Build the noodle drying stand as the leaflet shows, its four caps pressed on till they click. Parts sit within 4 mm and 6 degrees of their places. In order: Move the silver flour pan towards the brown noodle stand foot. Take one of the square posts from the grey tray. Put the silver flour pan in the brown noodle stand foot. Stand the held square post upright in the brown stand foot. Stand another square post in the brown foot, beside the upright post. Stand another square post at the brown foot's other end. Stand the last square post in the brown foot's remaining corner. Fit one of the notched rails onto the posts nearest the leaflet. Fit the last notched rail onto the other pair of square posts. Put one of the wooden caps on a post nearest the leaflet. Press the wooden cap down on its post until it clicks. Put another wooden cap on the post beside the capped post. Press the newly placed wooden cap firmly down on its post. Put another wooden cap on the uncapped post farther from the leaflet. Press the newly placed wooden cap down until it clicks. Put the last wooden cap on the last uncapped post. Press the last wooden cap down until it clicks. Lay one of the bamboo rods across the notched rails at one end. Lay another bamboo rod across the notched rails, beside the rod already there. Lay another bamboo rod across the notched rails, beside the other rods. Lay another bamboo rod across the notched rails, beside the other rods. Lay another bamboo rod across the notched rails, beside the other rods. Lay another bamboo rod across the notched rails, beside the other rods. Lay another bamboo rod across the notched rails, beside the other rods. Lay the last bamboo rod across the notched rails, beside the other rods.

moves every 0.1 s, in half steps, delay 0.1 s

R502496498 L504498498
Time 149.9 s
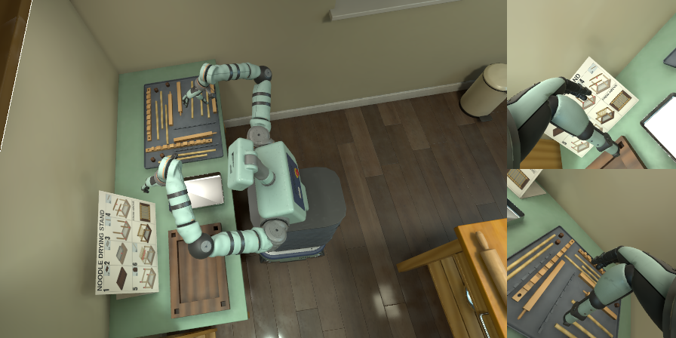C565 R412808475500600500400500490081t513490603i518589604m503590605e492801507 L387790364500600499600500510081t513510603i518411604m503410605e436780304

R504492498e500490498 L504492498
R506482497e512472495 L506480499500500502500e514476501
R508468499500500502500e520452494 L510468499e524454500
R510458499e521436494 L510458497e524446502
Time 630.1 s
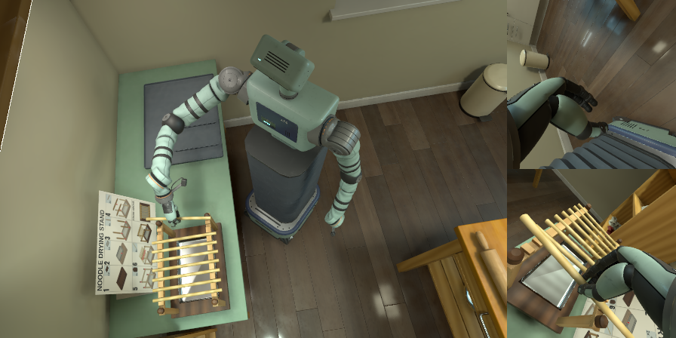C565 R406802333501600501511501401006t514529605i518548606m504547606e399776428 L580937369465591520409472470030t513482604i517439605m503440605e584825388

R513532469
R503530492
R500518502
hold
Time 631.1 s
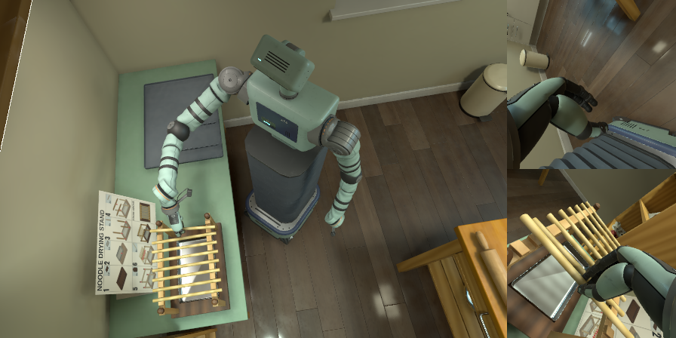C565 R408810327496600500516500401006t514529605i518548606m504547606e404779422 L580937369465591520409472470030t513482604i517439605m503440605e584825388

R500498504
hold
hold
R500496504500494500500
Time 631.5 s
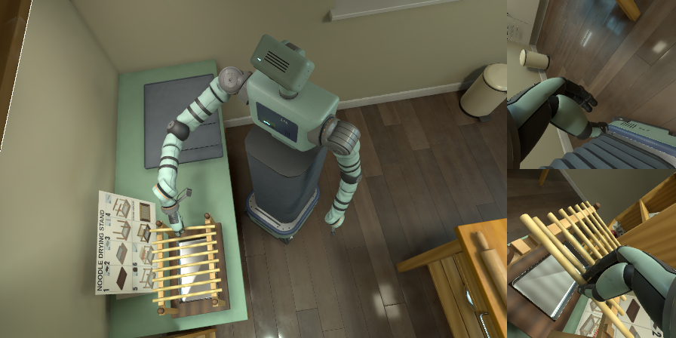C565 R407810327496600500516500401006t514529605i518548606m504547606e404779422 L580937369465591520409472470030t513482604i517439605m503440605e584825388

R500494504500490498500t499513495m500493496
R500494504502490496500
R500496504501490494500
R500496504
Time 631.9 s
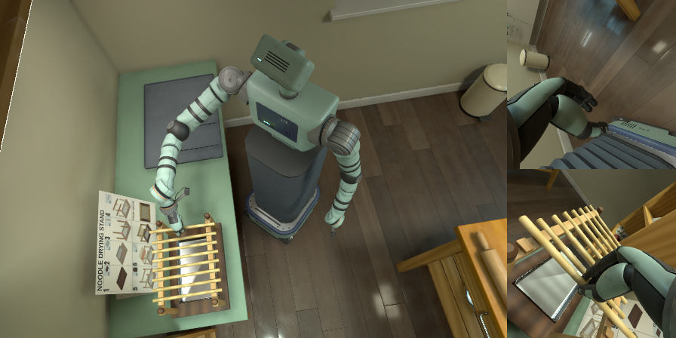C565 R407809328498600500523501403006t513528605i518548606m503546605e404779422 L580937369465591520409472470030t513482604i517439605m503440605e584825388

hold
hold
R500504502500502498500
R500512500500502496500
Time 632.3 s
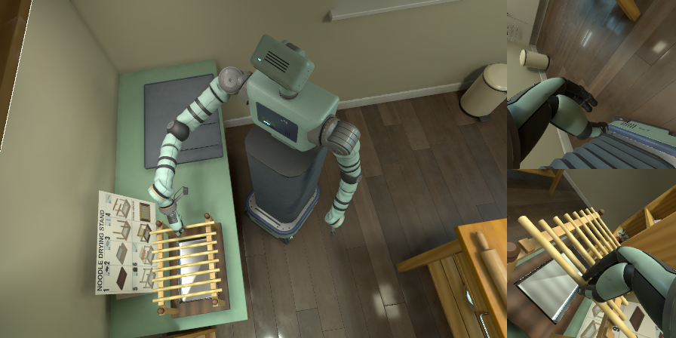C565 R407810328500600500524500403006t513528605i518548606m503546605e404778421 L580937369465591520409472470030t513482604i517439605m503440605e584825388

R502514500
R502512502
R500510504
R500508504
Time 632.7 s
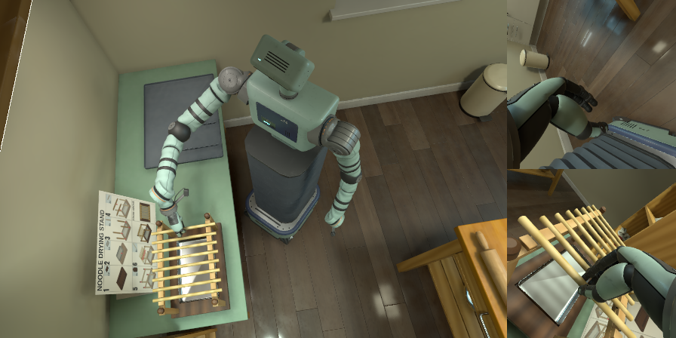C565 R408813328501600500523500403006t513528605i518548606m503546605e405780422 L580937369465591520409472470030t513482604i517439605m503440605e584825388

R500506502
R500504502
R500500502
hold
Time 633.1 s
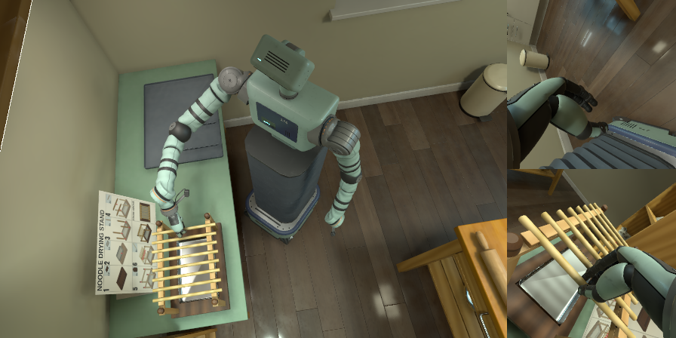C565 R407815328501600500523500403006t513528605i518548606m503546605e405781422 L580937369465591520409472470030t513482604i517439605m503440605e584825388

hold
Rt500507498i500496499m501497499
R500496502t500501500i500499500m500499500
Rt500499500i500501500m500501500
Rt500499500i500502500m500502500
Rt500498499i500503499m500503499
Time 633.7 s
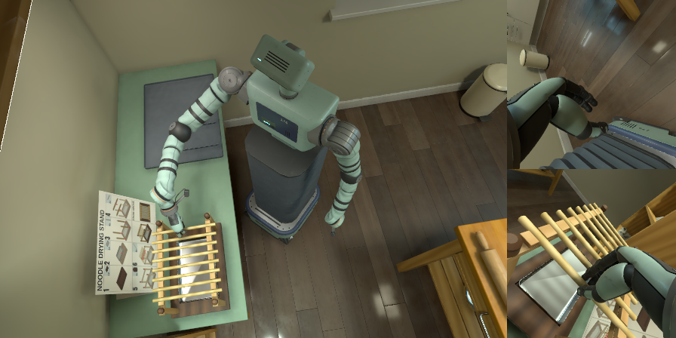C565 R407815328501600500523500403009t513526605i518549607m503547606e405781422 L580937369465591520409472470030t513482604i517439605m503440605e584825388

R500494502t500498500i500503500m500503500
R500478502t500493500i500509500m500508500
R500460504t500495500i500507499
R501446512t500498500
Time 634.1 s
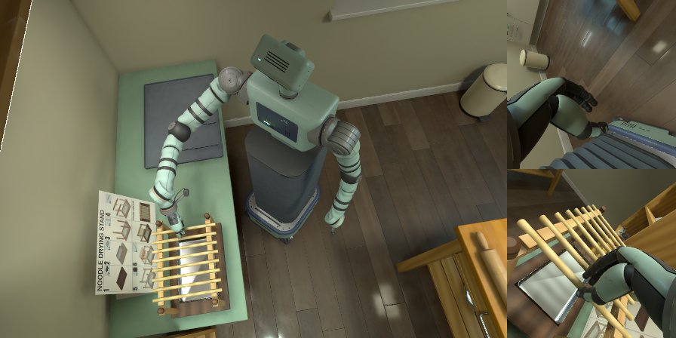C565 R407812328501600500523500403019t513522605i518555606m503553605e405780422 L580937369465591520409472470030t513482604i517439605m503440605e584825388

R500438524i500501499
R495444547
R491454571
R485468596e464502582
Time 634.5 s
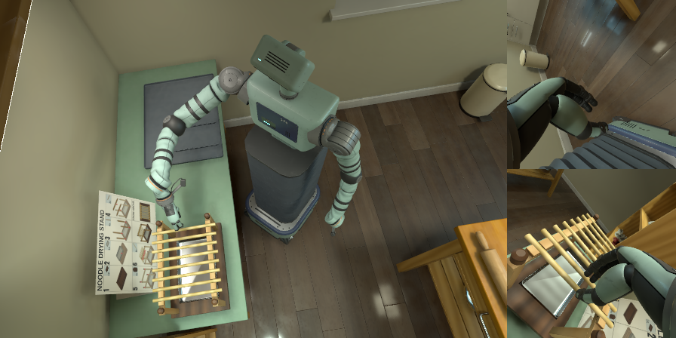C565 R407800335501600500523499403023t513522605i518557605m503556605e400776426 L580937369465591520409472470030t513482604i517439605m503440605e584825388

R483480612
R482488620
R484488620
R485490616
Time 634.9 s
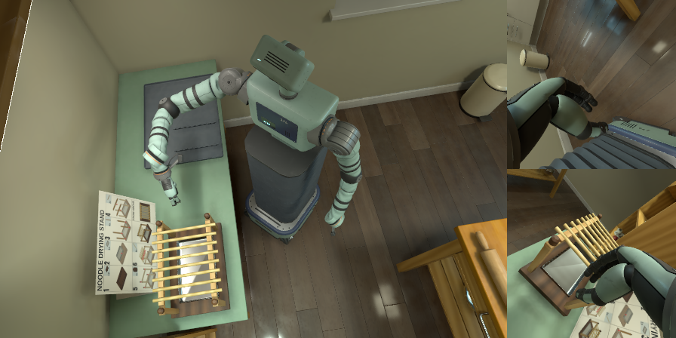C565 R403796359501600499523499403022t513522605i518557605m503556605e393776448 L580936369465591520409472470030t513482604i517439605m503440605e584825388

R485490610
R487492594e503484594
R491494573
R496496541
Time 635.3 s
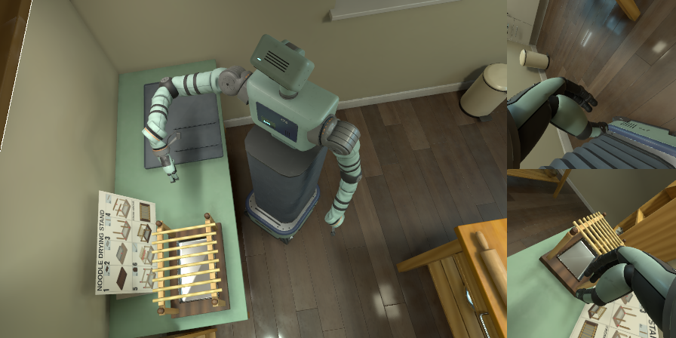C565 R400795382501600499523499403022t513522605i518557605m503556605e391772471 L580936369465591520409472470030t513482604i517439605m503440605e584825388

R499496512
hold
hold
hold
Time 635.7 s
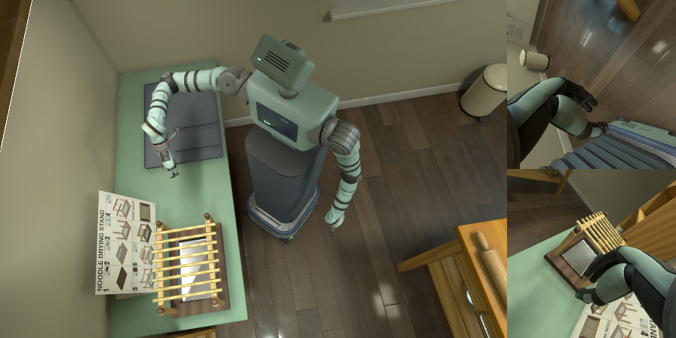C565 R399794385501600500523499403022t513522605i518557605m503556605e392771477 L580937369465591520409472470030t513482604i517439605m503440605e584825388

hold
hold
hold
hold
hold
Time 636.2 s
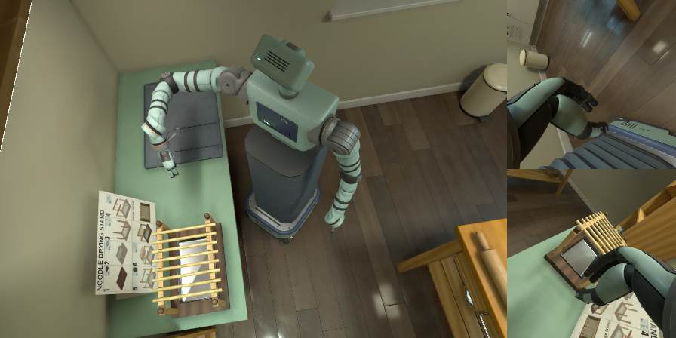C565 R399794385501600500523500403022t513522605i518557605m503556605e392771477 L580936369465591520409472470030t513482604i517439605m503440605e584825388

hold
hold
hold
hold
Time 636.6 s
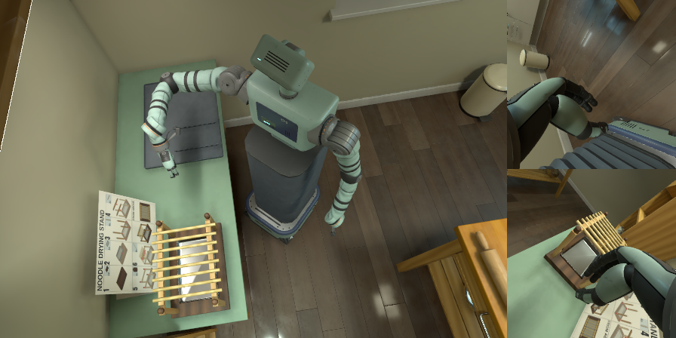C565 R399795385501600500523500403022t513522605i518557605m503556605e392771477 L580937369465591520409472470030t513482604i517439605m503440605e584825388

hold
hold
hold
hold
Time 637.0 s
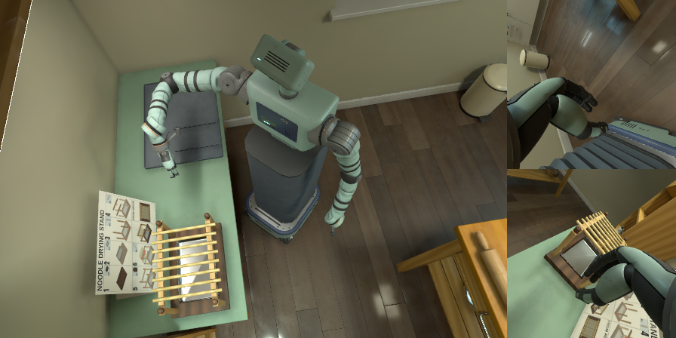C565 R399795385501600500523500403022t513522605i518557605m503556605e392771477 L580936369465591520409472470030t513482604i517439605m503440605e584825388

done
